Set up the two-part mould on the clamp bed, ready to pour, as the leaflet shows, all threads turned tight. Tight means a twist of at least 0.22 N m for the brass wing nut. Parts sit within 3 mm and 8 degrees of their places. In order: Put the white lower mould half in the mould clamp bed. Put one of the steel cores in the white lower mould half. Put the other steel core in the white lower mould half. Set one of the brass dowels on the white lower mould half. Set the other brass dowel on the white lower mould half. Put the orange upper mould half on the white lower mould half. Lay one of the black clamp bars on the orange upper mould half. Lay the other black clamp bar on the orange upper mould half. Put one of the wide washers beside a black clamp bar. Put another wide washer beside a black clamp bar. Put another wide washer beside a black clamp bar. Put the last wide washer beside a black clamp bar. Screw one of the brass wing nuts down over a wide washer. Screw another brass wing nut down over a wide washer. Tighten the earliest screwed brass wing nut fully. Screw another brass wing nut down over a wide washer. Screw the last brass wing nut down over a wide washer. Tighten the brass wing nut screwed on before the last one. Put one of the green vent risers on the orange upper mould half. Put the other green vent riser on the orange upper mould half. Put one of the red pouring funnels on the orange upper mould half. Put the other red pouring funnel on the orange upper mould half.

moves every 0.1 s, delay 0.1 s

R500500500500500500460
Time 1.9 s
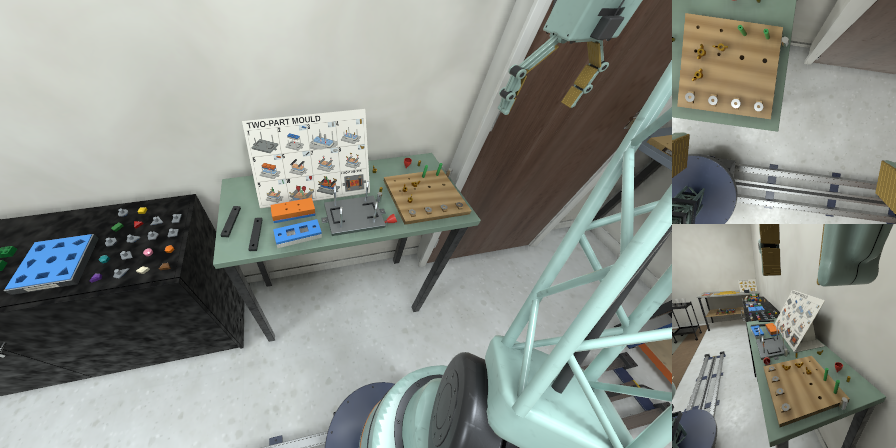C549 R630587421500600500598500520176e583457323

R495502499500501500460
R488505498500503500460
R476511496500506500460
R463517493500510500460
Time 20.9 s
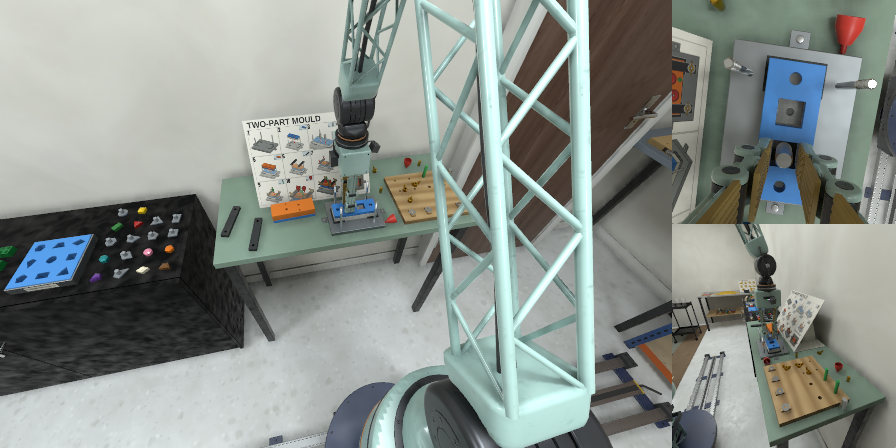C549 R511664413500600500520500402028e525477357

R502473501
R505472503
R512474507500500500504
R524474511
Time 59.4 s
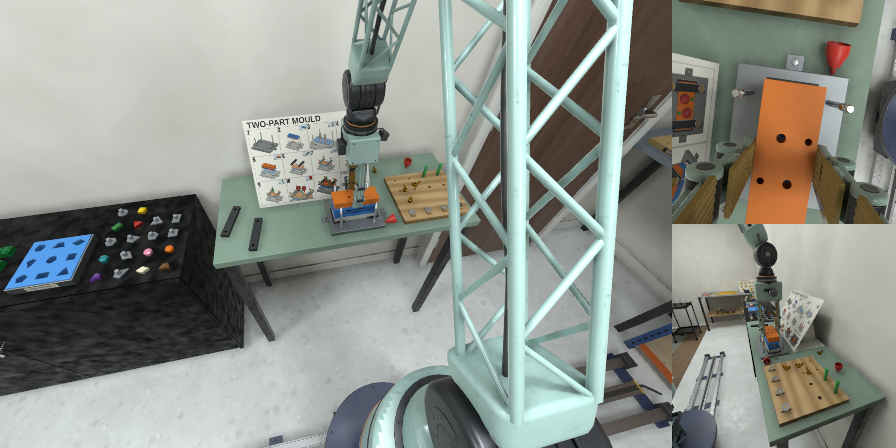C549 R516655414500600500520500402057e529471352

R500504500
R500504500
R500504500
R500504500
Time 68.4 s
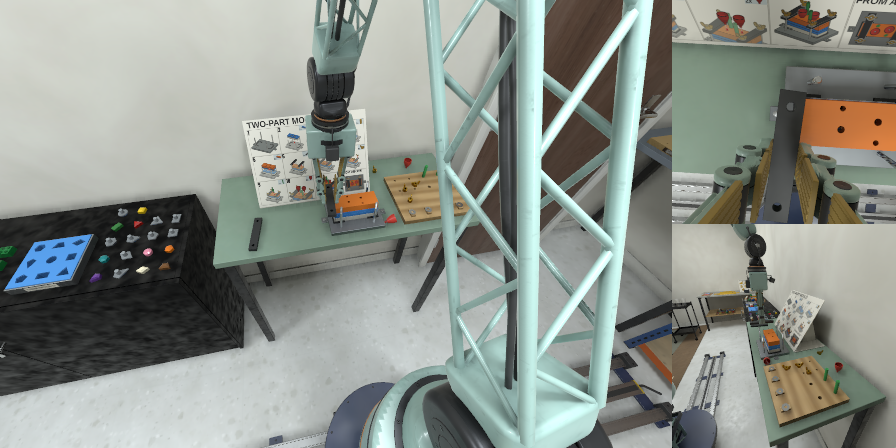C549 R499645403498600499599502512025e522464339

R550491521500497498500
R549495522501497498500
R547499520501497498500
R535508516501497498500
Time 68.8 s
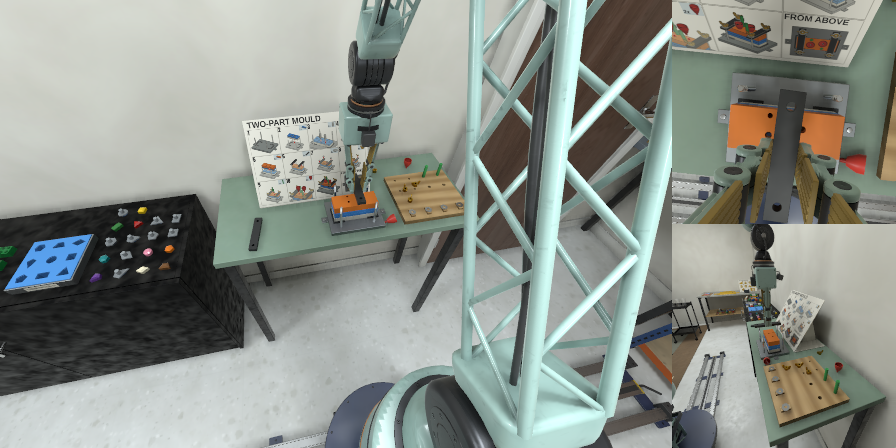C549 R520641412498600499598502517025e534464341

R522515511
R510516506
R503511502
R499505500
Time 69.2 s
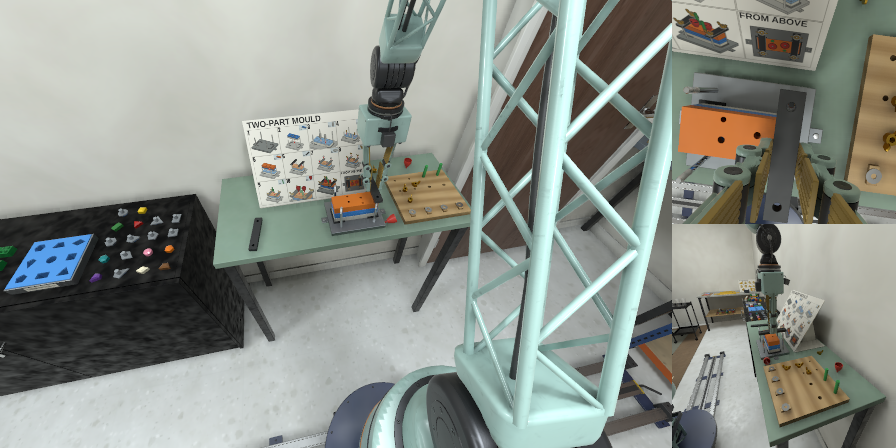C549 R531646417499600499598501520025e540467347

R499502500
hold
hold
R501500501
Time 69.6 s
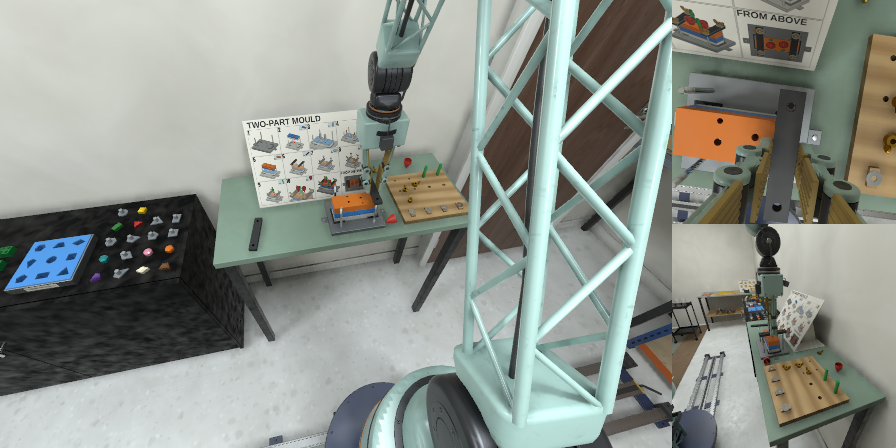C549 R531647417500600500598500520025e539467348

R501501501
R500502501500499500500
R500503500
R500505500
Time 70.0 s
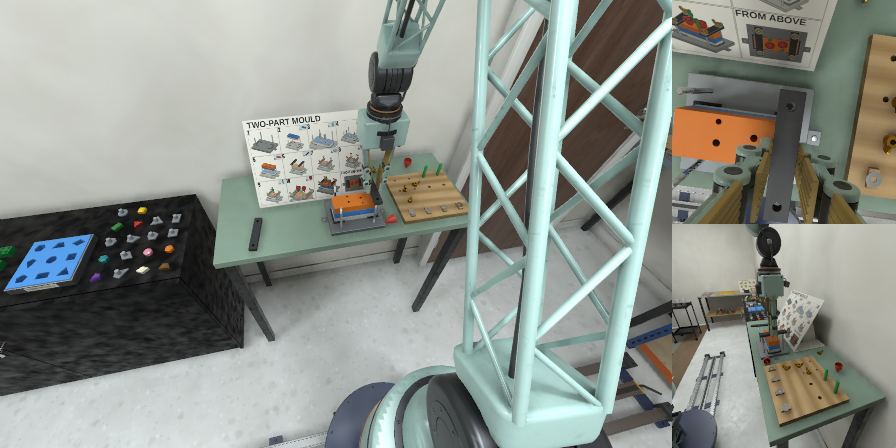C549 R531648417500600500598500520025e539468348

R500505500
R500505500
R500505500
R500505500
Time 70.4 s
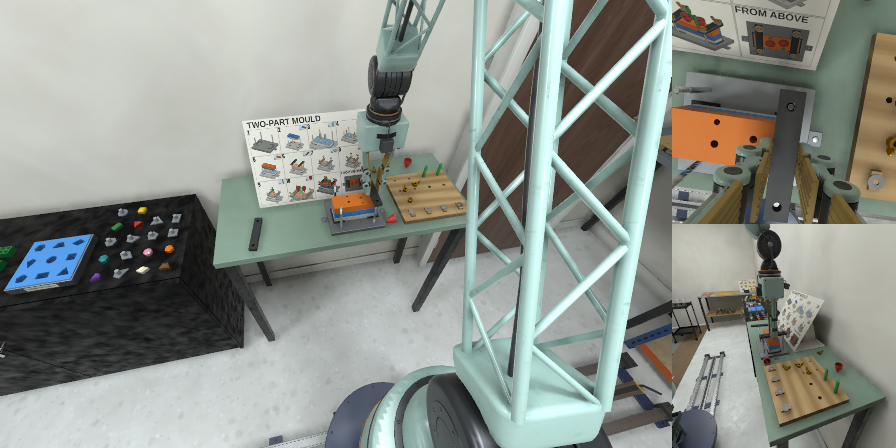C549 R531650417500600500598500521025e539469350

R500505500
R500505500
R500505500
R500504500
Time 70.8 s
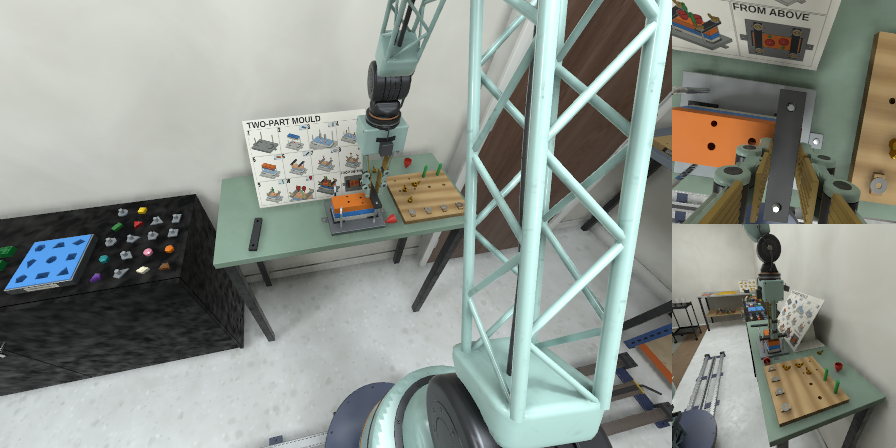C549 R531653417500600500598500521025e539470351

R500504500
R500505500
R500506500
R500504500
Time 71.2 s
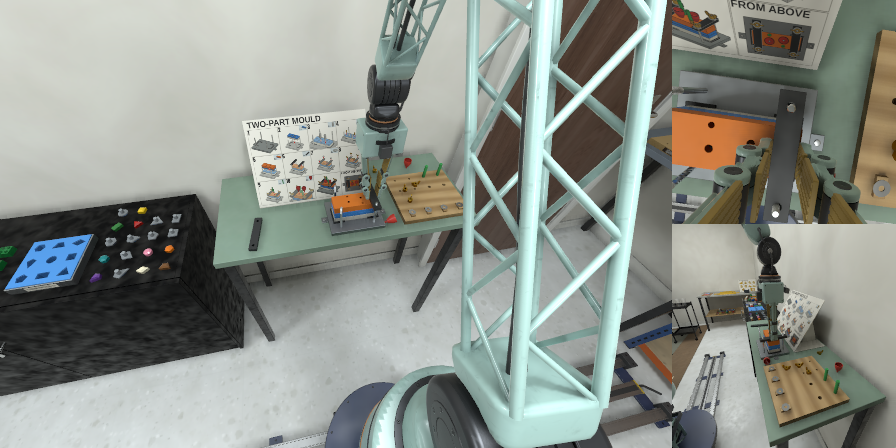C549 R531655417500600500598500521025e538471353

hold
R500500500
hold
hold
hold
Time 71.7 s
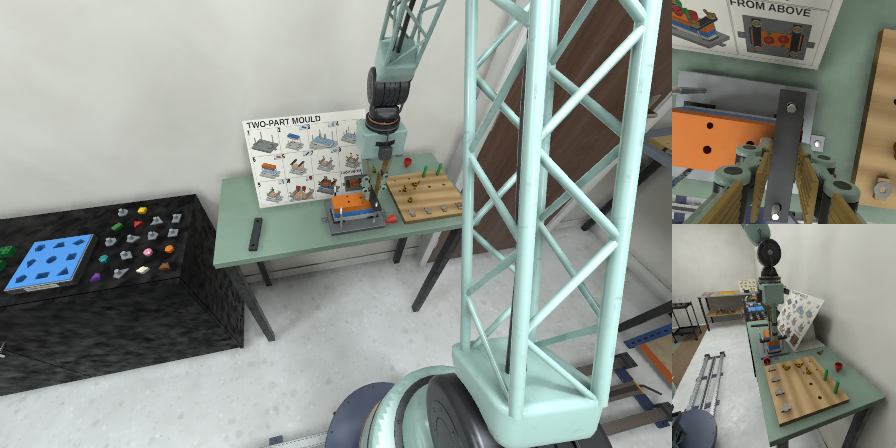C549 R531655417500600500598500521025e538472353

hold
hold
R500500500500500500511
hold
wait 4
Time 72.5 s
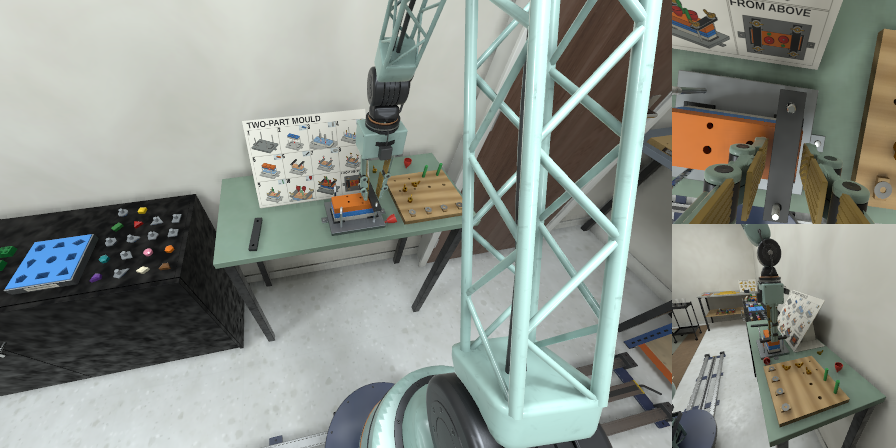C549 R531655417500600500598500521036e538472353

R500496500
R500486500
R497482499
R489487497500501500500
R476495495500501500506
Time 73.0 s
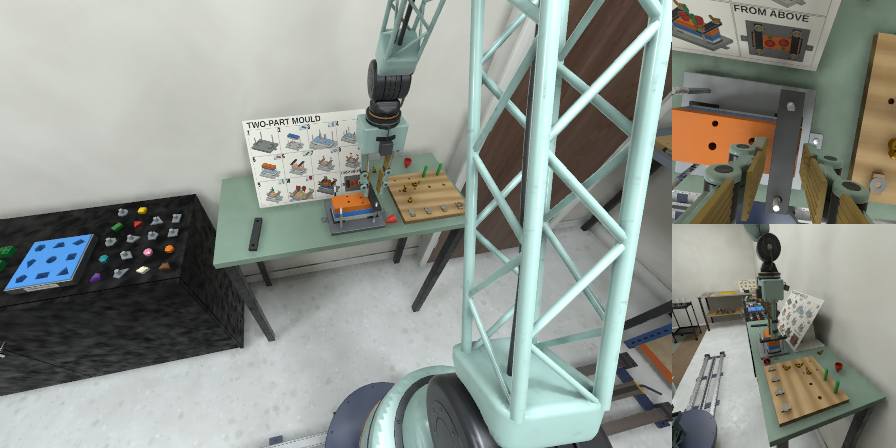C549 R530651417500600500598500521036e538469350

R461497491499502500500
R451498488
R447499487500502500500
R446499486500502500500
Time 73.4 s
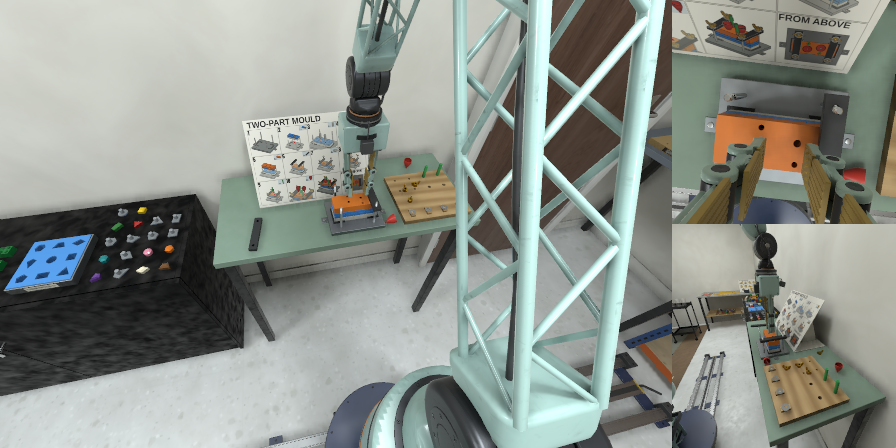C549 R515649413500600500598500518042e530468347

R446499486500502501500
R445500486499502502500
R446500486499503502500
R446501487
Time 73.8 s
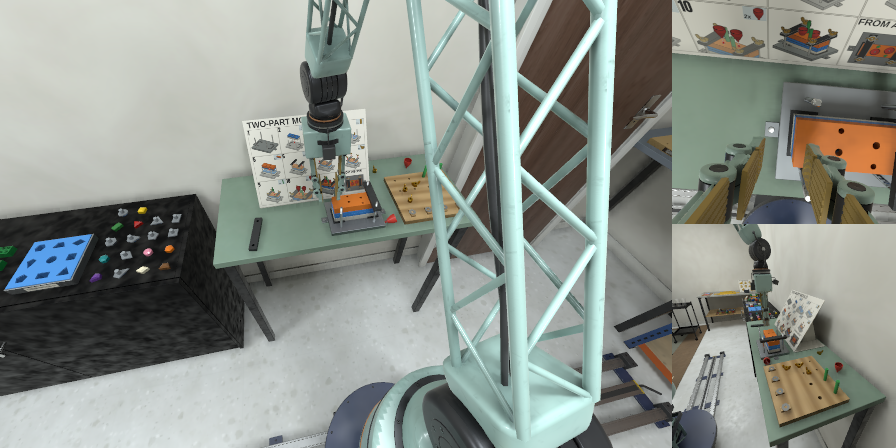C549 R492648407502600500599498515042e516468343

R446501487500502502500
R445502487500502502500
R445504487499502502500
R446507487499503502500
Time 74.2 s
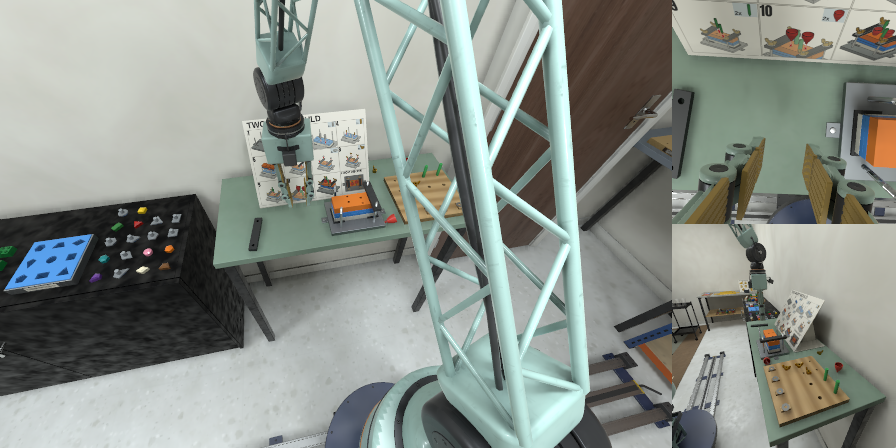C549 R469649401502600501599498511042e502470339

R447510487
R449513487500502503500
R453519489500502503500
R461524491500502502500
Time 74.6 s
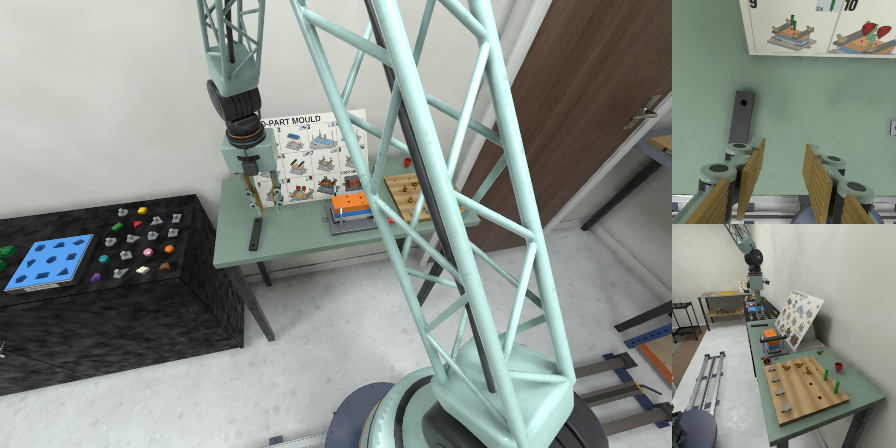C549 R446653396502600500600498508042e488475338

R472527494500502502500
R485524496
R494518498
R498510500
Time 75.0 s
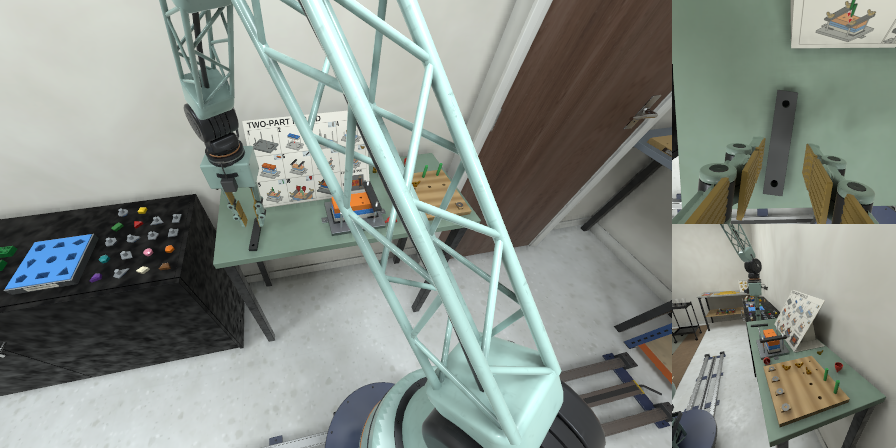C549 R433663392502600500600498505042e477483340

hold
hold
hold
hold
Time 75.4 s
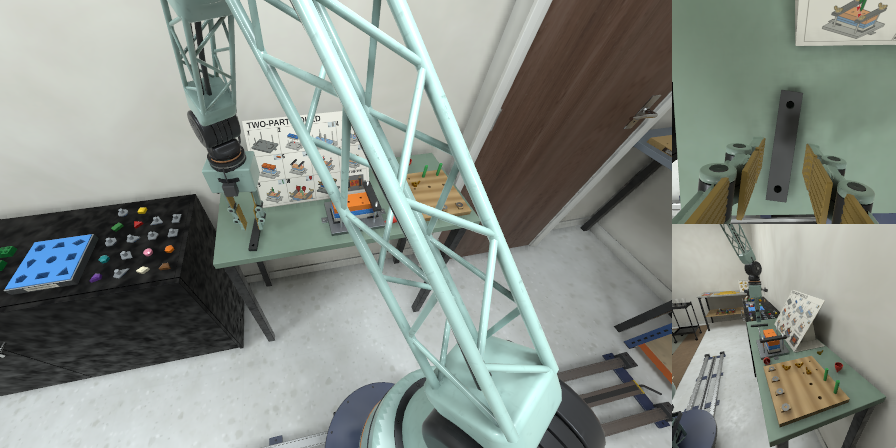C549 R433666392500600500600500505042e476484341

R500508500
R500517499
R500524500
R500523500500501500500
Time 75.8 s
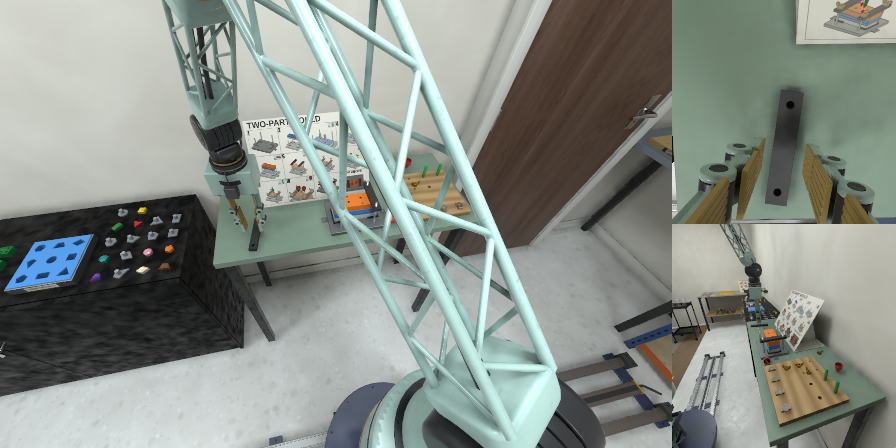C549 R433669392500600500600500505042e475486343

R500515500
R500507500
hold
R500500500500500500471
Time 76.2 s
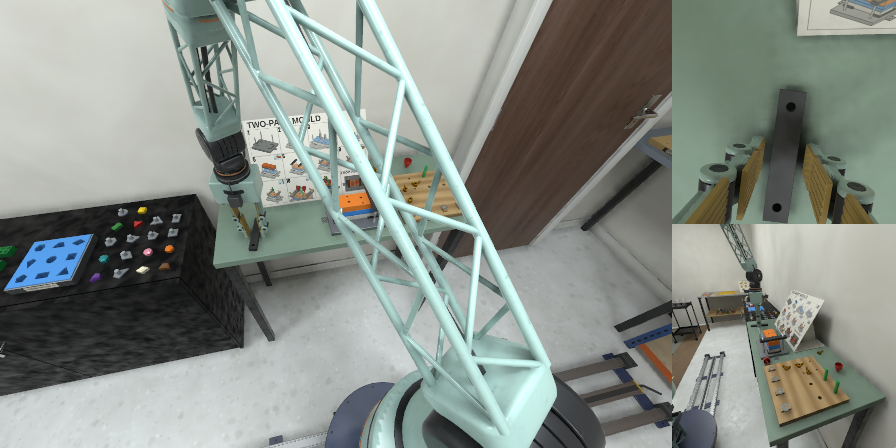C549 R433676392500600500600500504042e472491346

hold
hold
hold
hold
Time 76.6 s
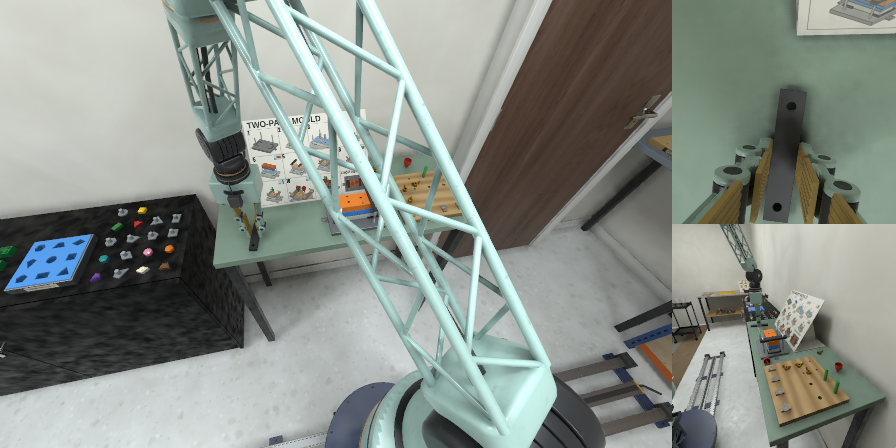C549 R433676392500600500600500504025e472491346

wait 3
R500496500
R500493500
R501491500
R503490501500499500500
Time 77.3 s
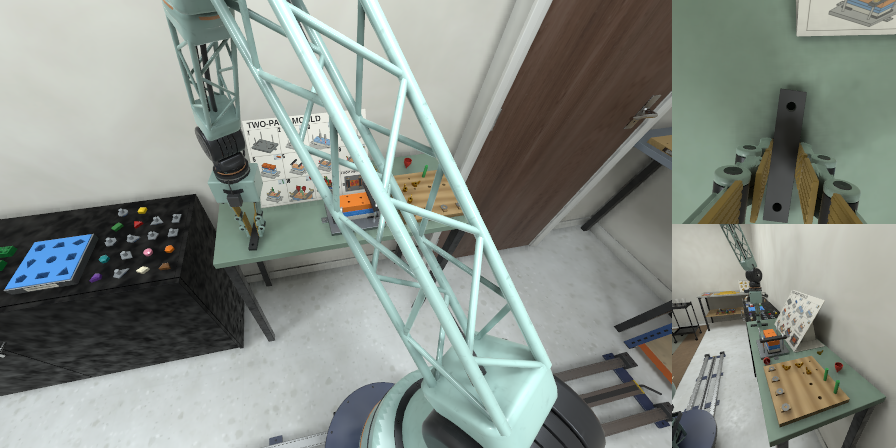C549 R433675392500600500600500504025e473490345

R515481504500498500500
R528473507500498500500
R538470510499498500500
R542474511499497500500
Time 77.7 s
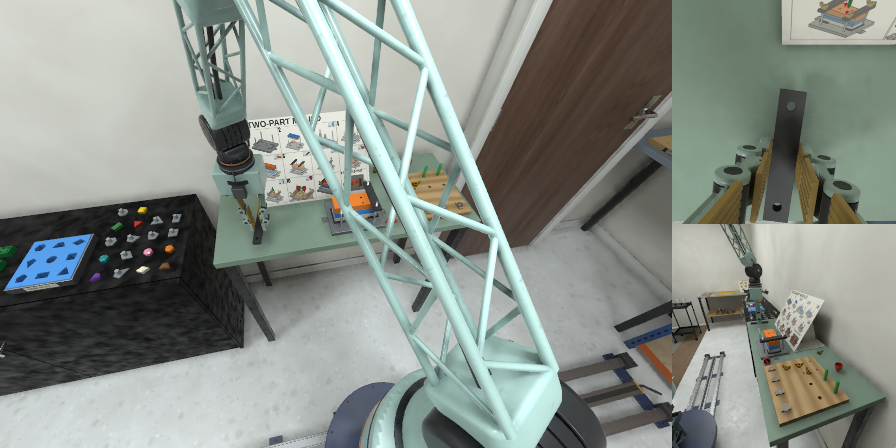C549 R439667394500600501600500506025e479483343

R544477512499497499500
R545478512500497498500
R545479512500497498500
R546480512
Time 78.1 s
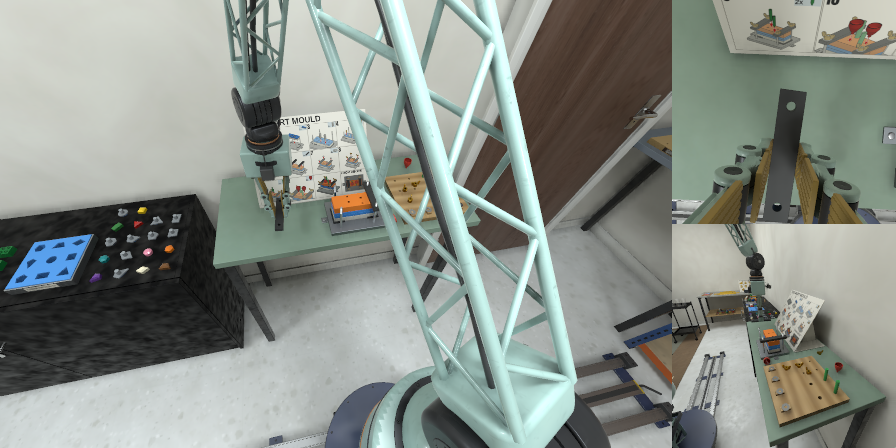C549 R458656399498600500599502511025e495475342

R546481512500498498500
R546481512500497498500
R547483512500497498500
R547485513500497499500
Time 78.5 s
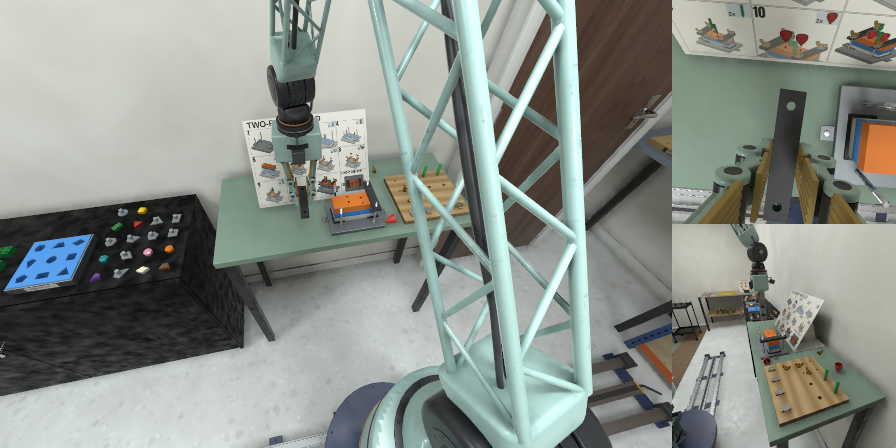C549 R478648404499600500599501515025e509468341

R546489513500497499500
R544493512500498498500
R532502508500498498500
R519511505
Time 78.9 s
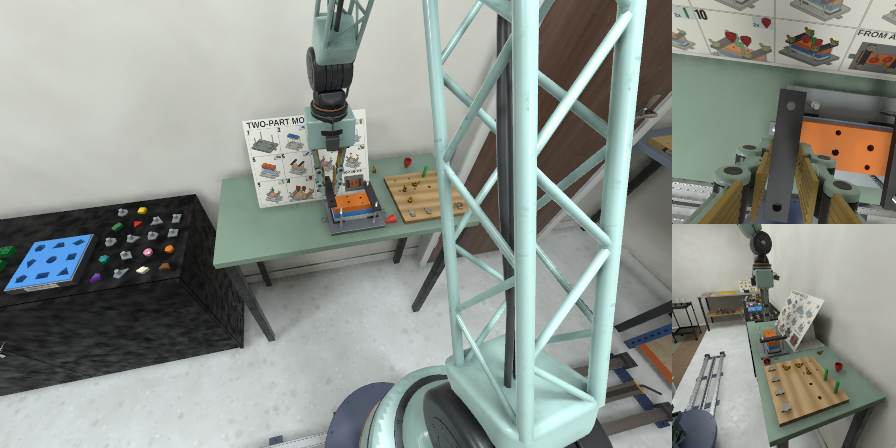C549 R497643410498600500598502519025e522465341

R507514502
R501510500
R499505500
hold
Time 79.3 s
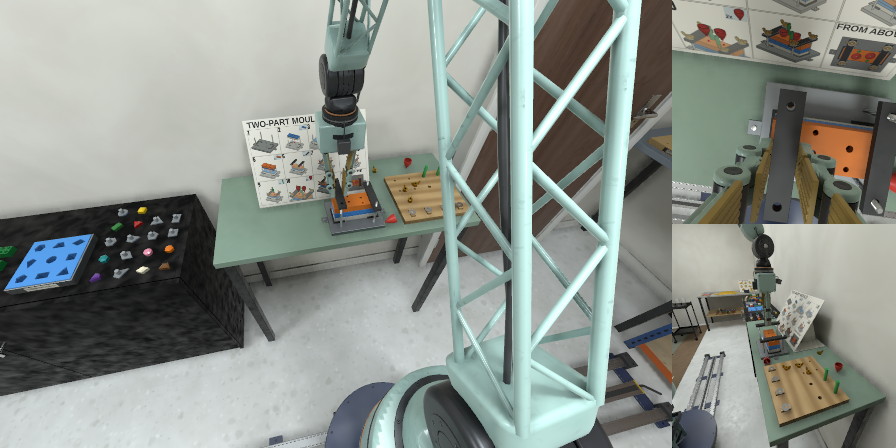C549 R503647411499600499598501520025e523467344

hold
hold
hold
R500501500
R500502500
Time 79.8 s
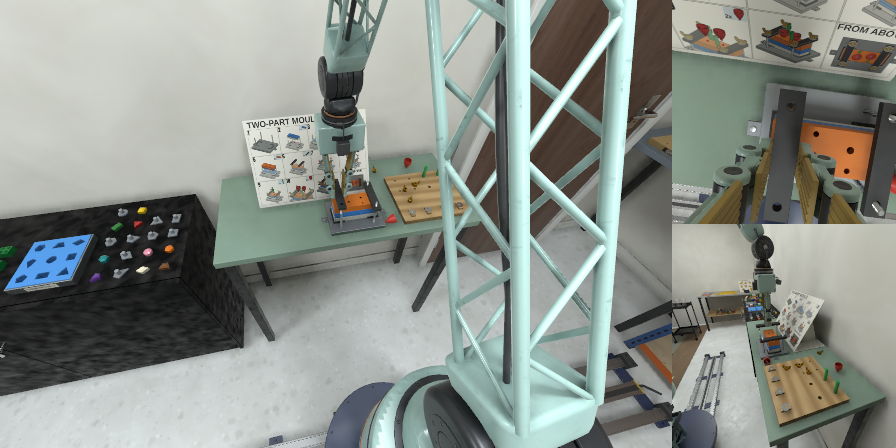C549 R502648411500600500598500520025e523468345

R500504500
R500504500
R500505500
R500505500
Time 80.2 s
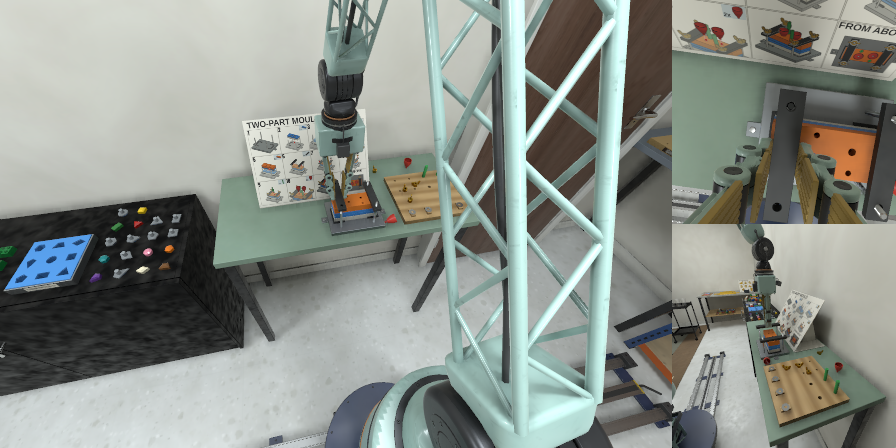C549 R502649411500600500598500520025e522468346

R500505500
R500504500
R500504500
R500505500
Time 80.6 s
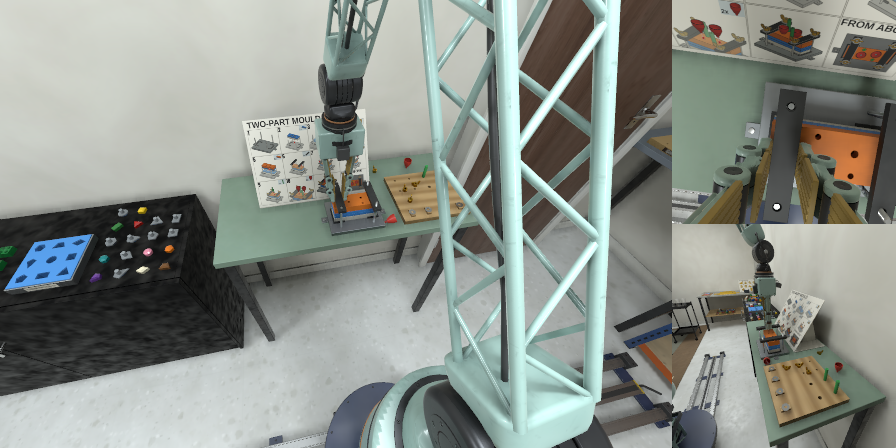C549 R502652411500600500598500520025e522470347

R500505500
R500505500
R500505500
R500505500
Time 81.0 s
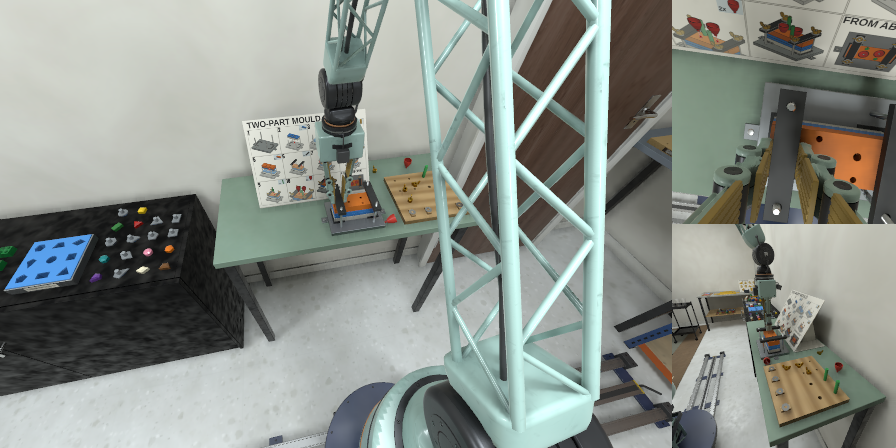C549 R502654411500600500598500520025e522471349

R500505499
R500503500
R500501500
R500500500
